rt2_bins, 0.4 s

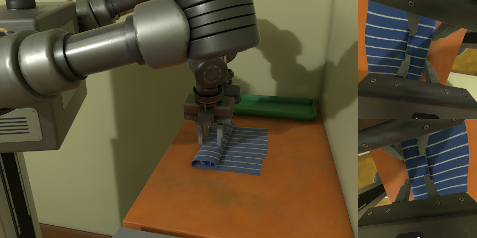R 467 -63 890, 9 24 -97, 93 -37 0, 36. L 494 3 889, -7 -17 -98, -93 36 0, 36. Base. Camera 337 -831 1283, 6 92 -40, 100 -8 -2

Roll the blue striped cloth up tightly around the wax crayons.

0 162 115 128 128 128 128 170 162 114 128 128 128 128 171 128 128 128
